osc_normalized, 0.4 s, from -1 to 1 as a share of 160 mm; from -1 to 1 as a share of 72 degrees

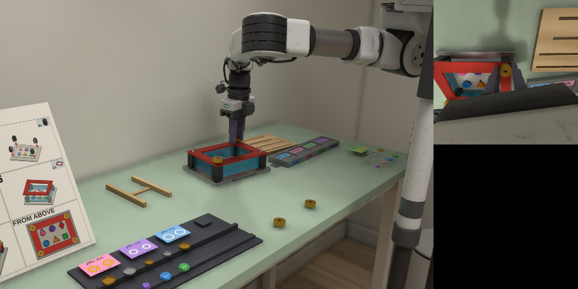R 670 80 71, 1 0 -100, 7 -100 0, 25. Base. Camera -189 1127 499, 63 -71 -32, -74 -67 3

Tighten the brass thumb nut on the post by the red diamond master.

[0.001, 0.002, 0.000, 0.001, -0.001, -0.174, 0.74, 0.000, 0.000, 0.000]
